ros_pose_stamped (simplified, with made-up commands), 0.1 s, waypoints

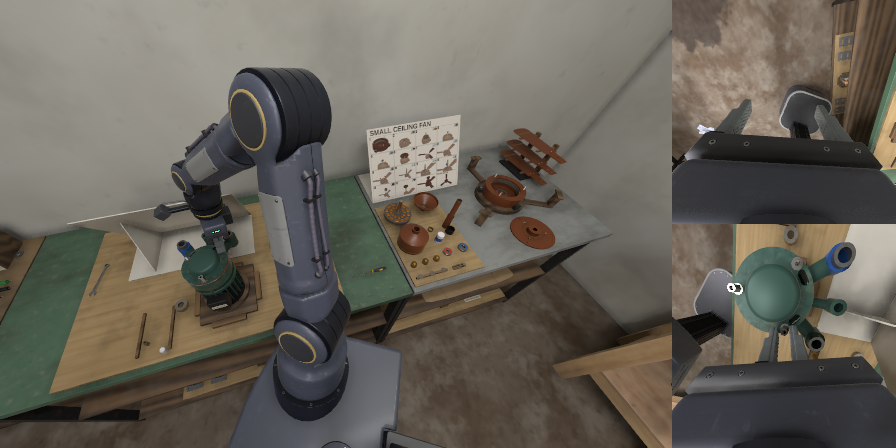R 377 -356 240, 9 15 -99, 71 -70 -4, 16. L 436 400 324, 0 -1 -100, 26 -96 1, 92. Base. Head -76 52. Camera -10 -74 793, 14 -60 -78, -97 -24 0
right_pose: {position: {x: 0.3769, y: -0.3560, z: 0.2396}, orientation: {x: -0.919, y: -0.384, z: -0.068, w: 0.051}}
right_gripper: {position: 0.0156}
left_pose: {position: {x: 0.4359, y: 0.3998, z: 0.3243}, orientation: {x: 0.991, y: 0.133, z: -0.003, w: 0.004}}
left_gripper: {position: 0.0921}
base: {forward: 0.0000, left: 0.0000, turn_left: 0.000}
head: {pan: -1.333, tilt: 0.901}

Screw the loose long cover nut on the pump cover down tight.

right_pose: {position: {x: 0.3765, y: -0.3555, z: 0.2397}, orientation: {x: -0.802, y: -0.591, z: -0.080, w: 0.036}}
left_pose: {position: {x: 0.4363, y: 0.3995, z: 0.3241}, orientation: {x: 0.991, y: 0.133, z: -0.003, w: 0.004}}
base: {forward: -0.0002, left: -0.0001, turn_left: -0.001}
head: {pan: -1.327, tilt: 0.901}
